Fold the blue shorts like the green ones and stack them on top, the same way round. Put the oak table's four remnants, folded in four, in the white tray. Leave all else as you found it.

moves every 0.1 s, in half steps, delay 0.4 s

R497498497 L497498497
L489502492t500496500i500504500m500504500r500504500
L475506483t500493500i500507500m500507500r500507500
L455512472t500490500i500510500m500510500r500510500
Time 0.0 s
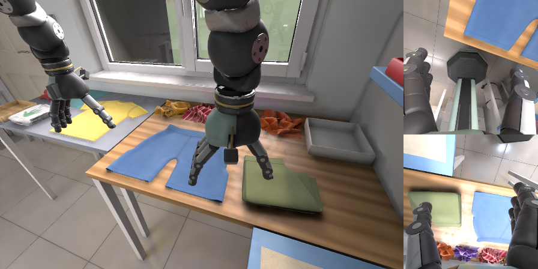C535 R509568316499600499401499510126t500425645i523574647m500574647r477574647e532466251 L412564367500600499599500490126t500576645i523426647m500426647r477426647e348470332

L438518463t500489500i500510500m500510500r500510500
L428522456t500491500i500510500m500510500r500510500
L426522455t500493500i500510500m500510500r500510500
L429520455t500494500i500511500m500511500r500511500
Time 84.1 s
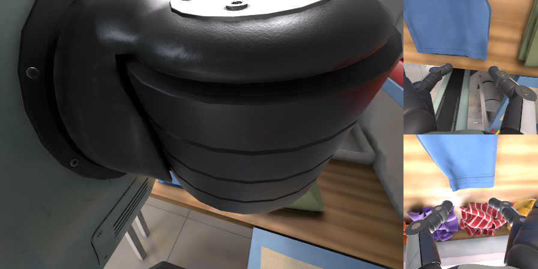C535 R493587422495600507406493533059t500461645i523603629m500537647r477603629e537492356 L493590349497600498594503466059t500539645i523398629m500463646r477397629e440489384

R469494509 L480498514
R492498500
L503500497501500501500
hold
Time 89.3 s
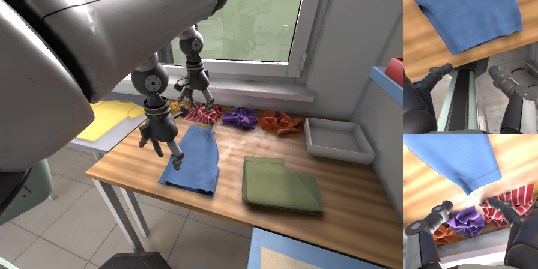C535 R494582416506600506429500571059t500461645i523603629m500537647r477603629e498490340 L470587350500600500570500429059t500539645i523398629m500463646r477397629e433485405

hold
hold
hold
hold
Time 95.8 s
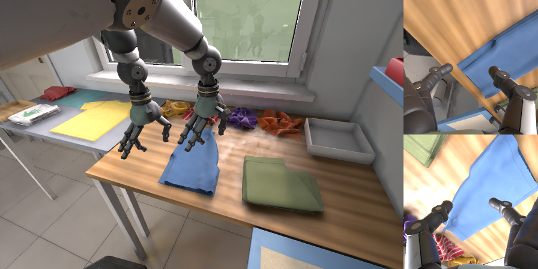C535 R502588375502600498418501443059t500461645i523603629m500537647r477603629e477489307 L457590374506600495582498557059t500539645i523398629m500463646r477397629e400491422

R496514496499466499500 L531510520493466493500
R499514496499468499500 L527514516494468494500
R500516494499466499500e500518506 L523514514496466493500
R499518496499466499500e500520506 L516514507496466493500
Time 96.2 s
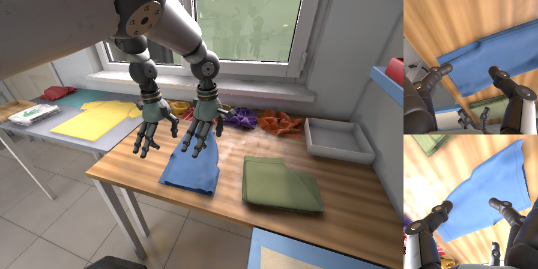C535 R502591374504600498435501424059t500461645i523603629m500537647r477603629e477491307 L465592380512599493565497576059t500539645i523398629m500463646r477397629e399494423

R499520496499470499500e499522507 L508514506494470494500
R497522497499480499500e499526507 L503520500496480496500
R497528497e499530507 L500528497
R500536497500498500500e496532510 L500536497
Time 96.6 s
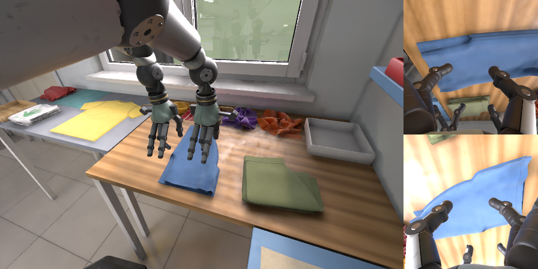C535 R502595374505600498457500410059t500461645i523603629m500537647r477603629e477493308 L471595384518598493543499590059t500539645i523398629m500463646r477397629e398498425

R500542497e500542508 L500542497
R499536496e499542507 L499536499
R499526496e497532506 L497526497e506524500
R499512496 L497512497
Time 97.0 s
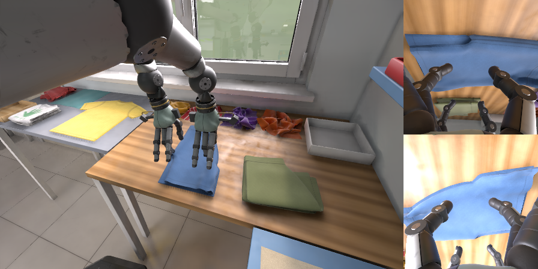C535 R501600374506600498468500405059t500461645i523603629m500537647r477603629e478497308 L471601384521597493532500595059t500539645i523398629m500463646r477397629e397503425

R497502497
hold
L500498497
hold
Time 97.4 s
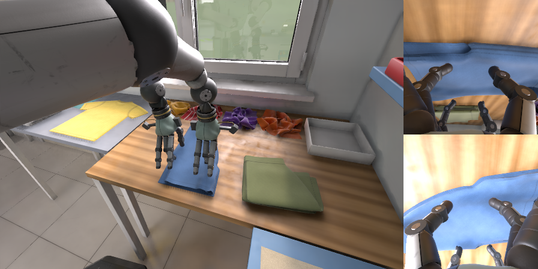C535 R501608374506600498468500405059t500461645i523603629m500537647r477603629e478504309 L471608384521597492532500595059t500539645i523398629m500463646r477397629e398507425

hold
R500498494 L501498496
hold
R500498494
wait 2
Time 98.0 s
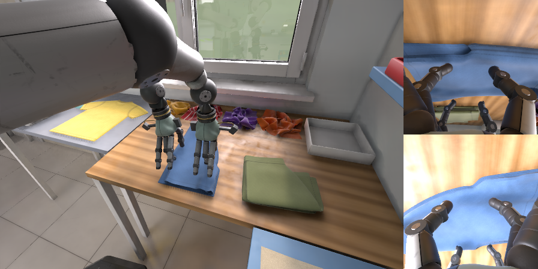C535 R501608374506600498468500405059t500461645i523603629m500537647r477603629e478505309 L471608384521597493532500595059t500539645i523398629m500463646r477397629e398508425

R499502496 L500500497
R499506496 L499504499
R500510497 L499510499
R500514497 L499512499
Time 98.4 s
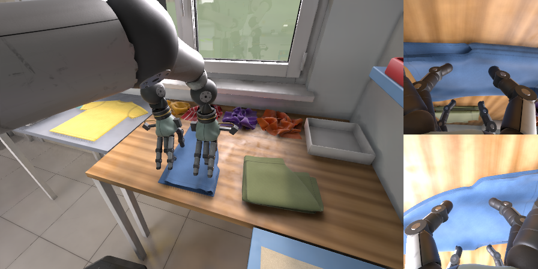C535 R502608374506600498468500405059t500461645i523603629m500537647r477603629e478505309 L472608384521597493532500595059t500539645i523398629m500463646r477397629e398508425

R497516497 L497514497
R499512499 L497514497
R500510497 L497510497
R499508496 L499506499
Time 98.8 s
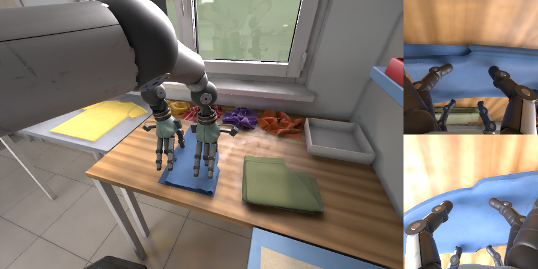C535 R502610374506600498468500405059t500461645i523603629m500537647r477603629e478506309 L472610384521597493532500595059t500539645i523398629m500463646r477397629e399509425

hold
hold
hold
R500500497t500504500m500496500 Lt500497500m500503500
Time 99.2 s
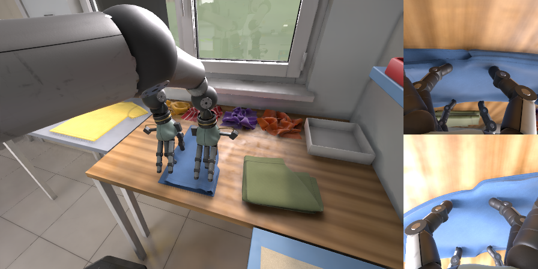C535 R502613374506600498468500405059t500461645i523603629m500537647r477603629e477508310 L471613384521597493532500595059t500539645i523398629m500463646r477397629e399511425

Rt500505500m500495500 Lt500495500m500505500
R499500496t500505500m500495500
R499500496t500505500m500495500 L500502497t500495500m500505500
Rt500505500m500495500 Lt500495500m500505500
Rt500505500m500495500 Lt500495500
Rt500505500m500495500 L499500499t500495500m500505500
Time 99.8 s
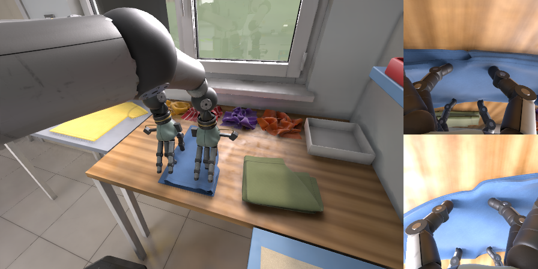C535 R502614374506600498468500405054t500463645i523603629m500535647r477603629e477509310 L471613384521597492532500595056t500537645i523398629m500464646r477397629e399511425

Rt500505500m500495500 Lt500495500
Rt500506500m500495500 Lt500495500m500505500
Rt500506500m500494500 Lt500495500
Rt500506500m500494500 Lt500495500m500505500
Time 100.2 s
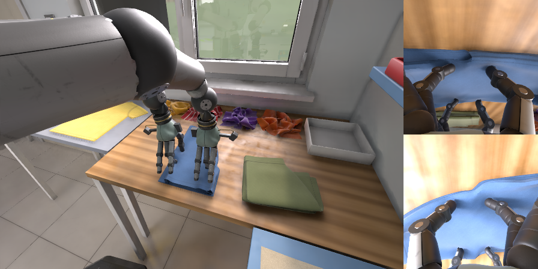C535 R502614374506600498468500405045t500468645i523603629m500530647r477603629e477509310 L471613384521597492532500595049t500534645i523398629m500467646r477397629e399511425

Rt500506500m500494500 Lt500495500
Rt500506500m500494500 Lt500495500m500505500
Rt500506500m500494500 Lt500494500
Rt500506500m500494500 Lt500494500m500505500
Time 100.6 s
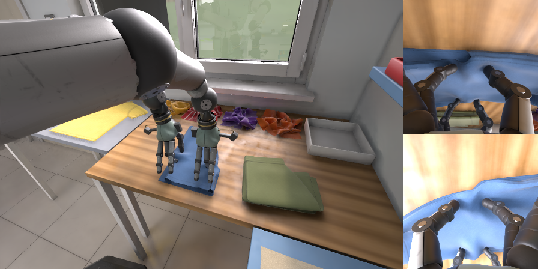C535 R502614374506600498468500405034t500473645i523603629m500525647r477603629e477509310 L471613384521597493532500595042t500530645i523398629m500471646r477397629e399511425

Rt500506500m500494500 Lt500494499m500505500
Rt500506499m500493499 Lt500494499m500505500
Rt500506499m500493499 Lt500494500m500505500
Rt500506499m500493499 Lm500505500
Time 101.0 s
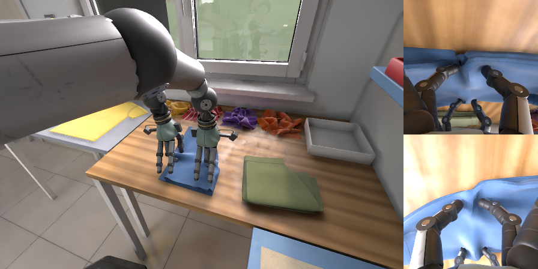C535 R502614374506600498468500405022t500479645i523603629m500519647r477603629e477509310 L471613384521597493532500595034t500526645i523398629m500474646r477397629e399511425

Rt500505500m500494500 Lt500495500m500505500
Rt500505500m500494500 Lt500494500m500505500
Rt500505500m500494500 Lt500494500m500506500
Rt500506500m500492499 Lt500494500m500506500
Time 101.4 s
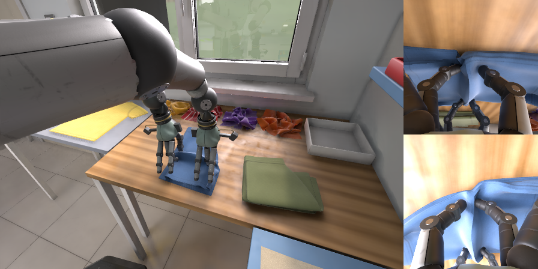C535 R502614374506600498468500405010t500485645i523603629m500513647r477603629e477509310 L471613384521597493532500595025t500521645i523398629m500478647r477397629e399511425

Rt500506500m500492499 Lt500493499m500506499
Rt500503499m500495498 Lt500493499m500507499
Rt500515493i500498502m500476488r500497503 Lt500493499
Rt500527485i500495504m500461474r500494505 Lt500493499m500506499
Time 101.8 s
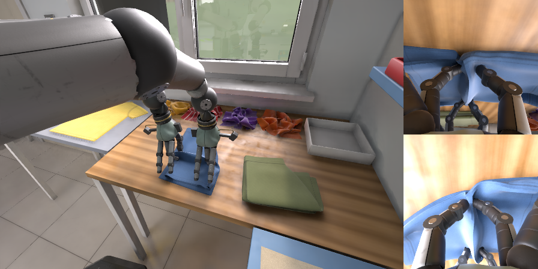C535 R502614374506600498468500405002t500489646i523603629m500509648r477603629e477509310 L471613384521597493532500595017t500516646i523398629m500482647r477397629e399511425

Rt500533478i500492506m500453462r500494505 Lt500492497i500501501m500511496r500501501
Ri500494505m500454463r500494505 Lt500481490i500505504m500529485r500505504
Ri500494505r500494505 Lt500472482i500506505m500542472r500506505
Rt500532479i500493505r500494505 Lt500471481i500506505m500543470r500506505
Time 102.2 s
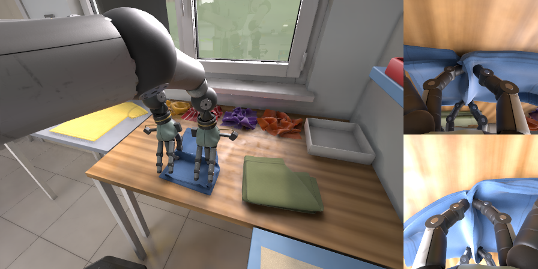C535 R502614374506600498468500405000t500490646i523603629m500508648r477602629e477509310 L471613384522597493532500595010t500512646i523398629m500485647r477397629e399511425

Rr500494504 Li500506505r500506505
Ri500496503 Li500507505m500542471r500506505
Ri500495503r500497502 Li500507505r500507505
Rr500495503 Li500507504r500507504
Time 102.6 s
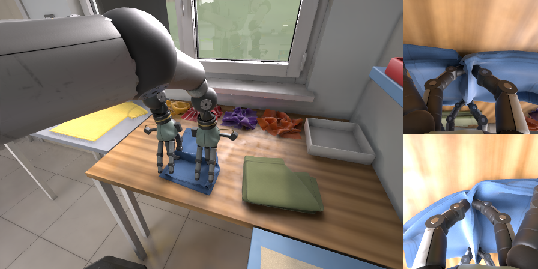C535 R502614374506600498468500405000t500491646i523595635m500507648r477595635e477509310 L471613384522597493532500595003t500509644i523401632m500488646r477401632e399511425

Ri500498501 Li500507504r500504503
Ri500498501r500497502 Li500507504r500505503
Ri500497501r500498501 Li500507504r500505503
Li500506503r500502501
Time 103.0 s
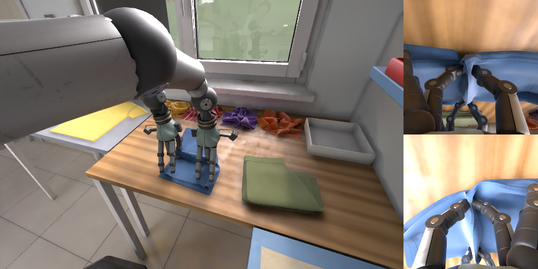C535 R502614374506600498468500405000t500491646i523589640m500507648r477589640e477509310 L471613384522597493532500595003t500508644i523409638m500488646r477408638e399511425

Ri500497501 Lr500502501
Ri500496502r500499500 Li500503501
Ri500495502r500498501 Lr500502501
R500494497r500498501 L497496497i500502501r500502501
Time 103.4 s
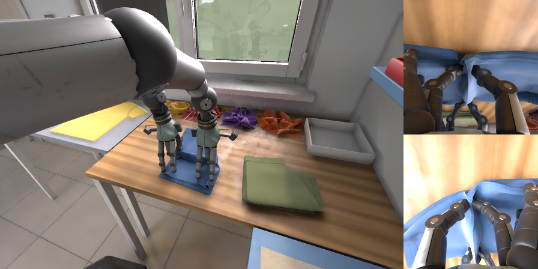C535 R502614374506600498468500405000t500491646i523583643m500507648r477584643e477509310 L471613384522597493532500595003t500508644i523418643m500488646r477415642e399511425

R499486496i500498501r500497501 L497488497
R499476496 L499476499r500502501
R497468497r500498501 L500468497
R497464497r500498501 L499464496
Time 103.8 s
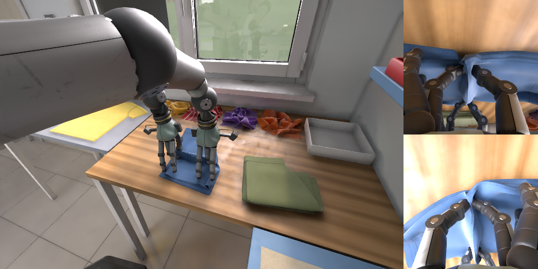C535 R502614374506600498468500405000t500491646i523579645m500507648r477583643e477509310 L471613384521597493532500595003t500508644i523421644m500488646r477417643e399511425

R499466496 L499466496r500501500
R499466496 L500466497
R499466496r500499500 L500466497r500501500
R499474496 L499472499r500503501
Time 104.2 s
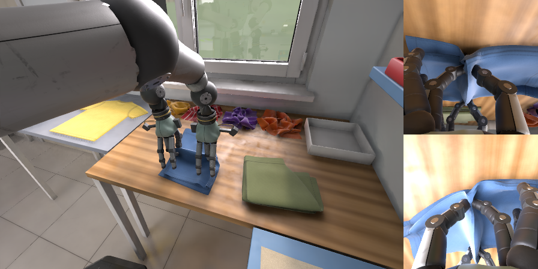C535 R502608374506600498468500405000t500491646i523578645m500507648r477580644e478506309 L471608384521597493532500595003t500508644i523422645m500488646r477418644e398509425

R499480496 L499480499
hold
R499496499 L500496497
hold
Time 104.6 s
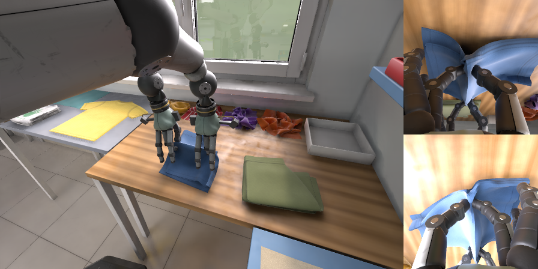C535 R502601374506600498468500405000t500491646i523578645m500507648r477578645e479501308 L471601384521597493532500595003t500508644i523422645m500488646r477420644e397505426

R499498496
hold
hold
hold
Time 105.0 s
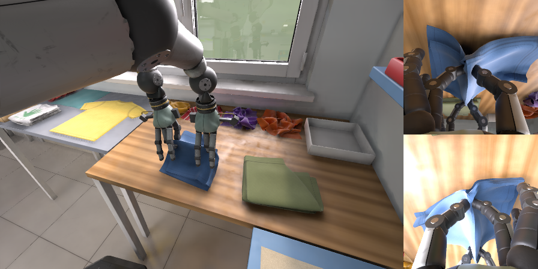C535 R502600374506600498468500405000t500491646i523578645m500507648r477578645e479499308 L471599384521597493532500595003t500508644i523422645m500488646r477422645e397504426

R499500499m500455464 L499500499
R499502499t500520487i500506497m500468477r500506497
R499504496t500497496i500514492m500497494r500514492 L499502499
R499504496t500480499i500518490m500520499r500519489 L500504497
R499504496t500477500i500516489m500525500r500515490 L500504497
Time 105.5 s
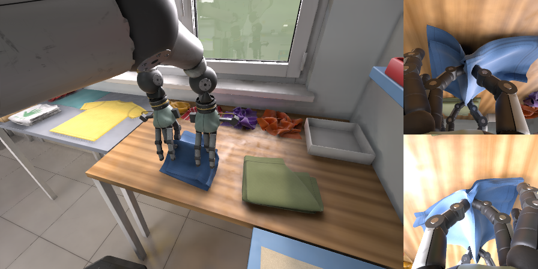C535 R502600374506600498468500405000t500491646i523578645m500507648r477578645e479499307 L471599384521597493532500595003t500508644i523422645m500488646r477422645e397504426

R497504497t500479501i500513490m500524501r500511492 L500504497
R497504497t500490500m500511500r500507494 L499504499
R497504497t500497500m500502500r500505496 L497504497
R500504497 L499502499
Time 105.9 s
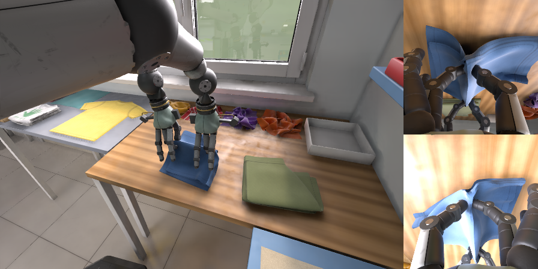C535 R501601374506600498468500405015t500482644i523593637m500515646r477593636e479500308 L471600384521597493532500595003t500508644i523422645m500488646r477422645e397505426

R499504496 L500502497
R499504496 L500504497
R497504497 L497504497
R497502497 L499502499
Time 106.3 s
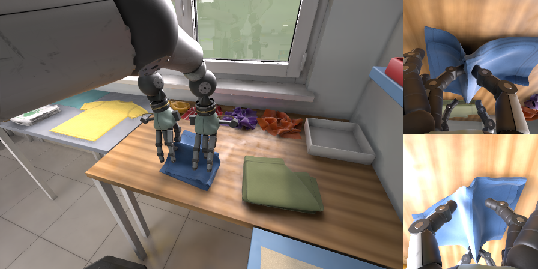C535 R501602374506600498468500405045t500468645i523602629m500530646r477602629e479501308 L471602384521597493532500595003t500508644i523422645m500488646r477422645e397505426

R497502497 L500502497
hold
hold
hold
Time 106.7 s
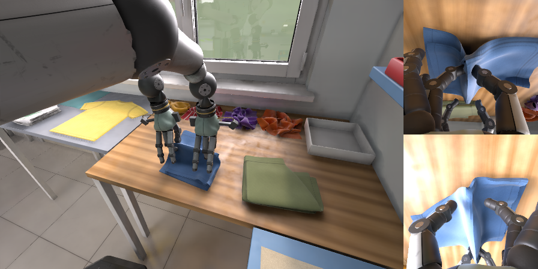C535 R501603374506600498468500405044t500468645i523602629m500530646r477603629e479502308 L471603384521597493532500595003t500508644i523422645m500488646r477422645e397506426

R499502496 L499500499
R499506496 L499502499
R500512497 L499506499
R499516499 L500508497
R497516497 L500510497e506502497
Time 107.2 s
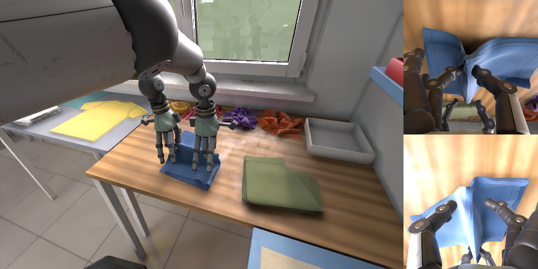C535 R501604374506600498468500405044t500468645i523602629m500530646r477603629e479502308 L471603384521597493532500595003t500508644i523422645m500488646r477422645e397506426

R497516497 L500510497e506502497
R497516497 L499508496e506506497
R499516499 L499508496e506506497
R499514496 L499508499
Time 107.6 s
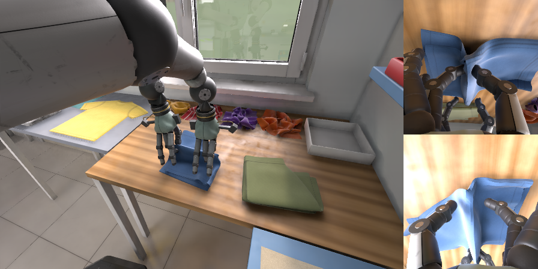C535 R501607374506600497468500405044t500468645i523602629m500530646r477603629e478504309 L471605384521597492532500595003t500508644i523422645m500488646r477422645e397507426

R499510496 L499506499
R500502497
hold
hold
